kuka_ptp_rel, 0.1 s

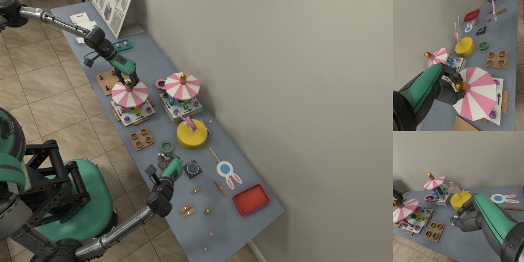R joints 18 45 11 101 89 -71 21, 519 -284 188, -2 80 -60, 100 2 -1, 0, tips 16 39 124, 17 55 125, 6 45 62, -10 42 56, -22 42 51. L joints 110 50 -101 103 92 -50 7, 546 102 189, 1 1 -100, -69 72 0, 19, tips 17 -32 124, 24 -66 125, 6 -64 125, -10 -43 56, -22 -41 51. Torso joints 228. Base. Camera 374 -568 950, 36 36 -86, 84 -53 13

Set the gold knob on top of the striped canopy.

L: PTP_REL {A1 -2.65, A2 -1.88, A3 3.15, A4 -4.98, A5 7.05, A6 -4.43, A7 -15.21}
L: GRIP(3.8)
